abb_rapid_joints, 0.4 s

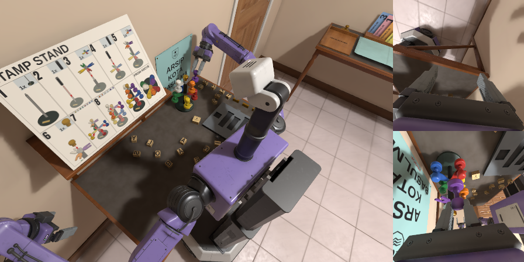R joints 105 44 86 54 7 -132 -43, 573 -268 986, -22 63 -74, -93 -36 -3, 26. L joints 134 110 73 91 -23 -148 -21, 329 594 893, 12 -32 -94, 94 34 0, 94. Torso joints 598. Base. Camera -53 378 1673, 39 -44 -81, -68 -73 8
T_ROB_R: MoveAbsJ [105.2,44.0,85.7,53.7,6.8,-132.3,-43.5], vmax, fine, tool0;
T_ROB_R: g_MoveTo 26.4;
T_ROB_L: MoveAbsJ [133.6,109.8,73.0,90.7,-22.7,-147.7,-21.3], vmax, fine, tool0;
T_ROB_L: g_MoveTo 94.0;
Set_torso [598.3];
Set_base [0.0,0.0,0.0];

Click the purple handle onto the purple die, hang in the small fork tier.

T_ROB_R: MoveAbsJ [103.1,31.2,84.2,33.5,2.3,-126.2,-42.8], vmax, fine, tool0;
T_ROB_R: g_MoveTo 0.0;
T_ROB_L: MoveAbsJ [133.6,109.8,73.0,90.8,-22.7,-147.7,-21.3], vmax, fine, tool0;
Set_base [-0.1,0.0,0.0];
